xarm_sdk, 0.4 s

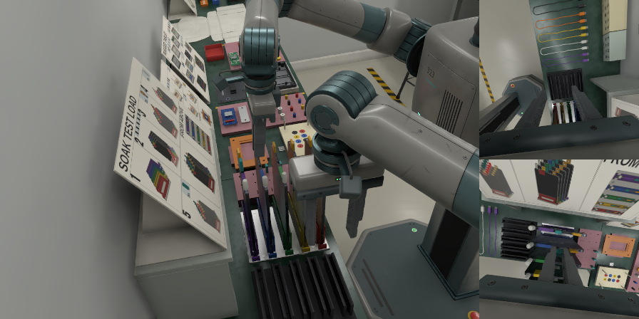R 599 14 309, 8 -1 -100, -6 -100 1, 15. L 543 327 354, 0 0 -100, 100 -6 0, 60. Camera 720 712 893, -8 -75 -65, -97 20 -11
right.set_servo_cartesian([599.2, 14.1, 308.5, 179.5, -4.8, -3.4])
right.set_gripper_position(98)
left.set_servo_cartesian([542.7, 326.5, 354.0, -179.9, 0.1, 86.8])
left.set_gripper_position(401)

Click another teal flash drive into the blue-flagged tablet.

right.set_servo_cartesian([598.7, 21.7, 294.6, 179.9, -5.0, -3.4])
right.set_gripper_position(0)
left.set_servo_cartesian([542.3, 325.1, 354.6, -180.0, 0.1, 86.8])
